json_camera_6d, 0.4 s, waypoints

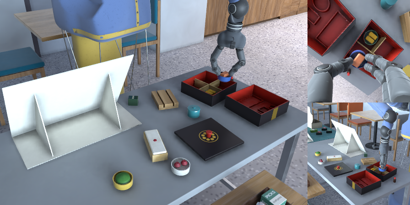R 304 -137 1272, -6 84 54, -97 -18 17, 32, tips 0 -27 176, 15 27 178, -15 27 178. Camera 653, 0 -85 -52
{"arm": {"position": [0.304, -0.137, 1.272], "rotation": [-0.234, 0.510, -0.828, -0.970, -0.175, 0.166], "gripper": 0.032, "thumb": [0.000, -0.027, 0.176], "index": [0.015, 0.027, 0.178], "middle": [-0.015, 0.027, 0.178]}}

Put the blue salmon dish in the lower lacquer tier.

{"arm": {"position": [0.304, -0.132, 1.276], "rotation": [-0.235, 0.509, -0.828, -0.970, -0.175, 0.167], "gripper": 0.017, "thumb": [0.000, -0.017, 0.173], "index": [0.015, 0.019, 0.176], "middle": [-0.015, 0.019, 0.176]}}
